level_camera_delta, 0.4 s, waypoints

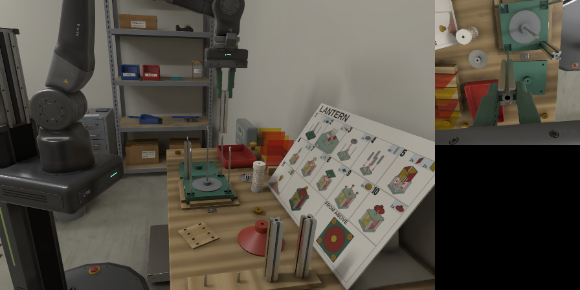R 23 116 790, 0 100 4, -98 0 -18, 20. Base. Camera 406, 1 32 95, 100 -3 0

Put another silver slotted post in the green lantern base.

R498599505495500501491 B500500500
